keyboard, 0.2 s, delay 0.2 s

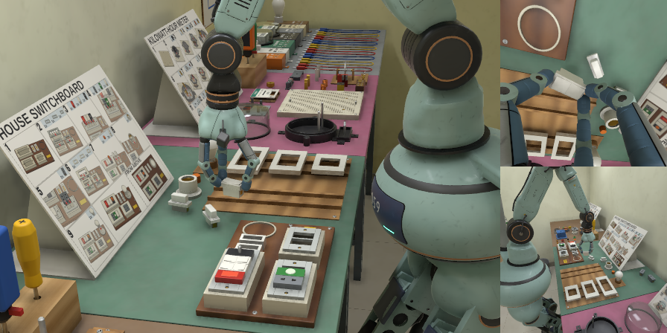R -69 522 1175, -5 100 1, -89 -5 46, 31, tips 0 -50 146, 8 6 147, -9 6 146. Base. Camera 611, -1 39 92, 100 3 0

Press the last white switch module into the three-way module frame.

> d20 r1 s50 k1 q4 x15
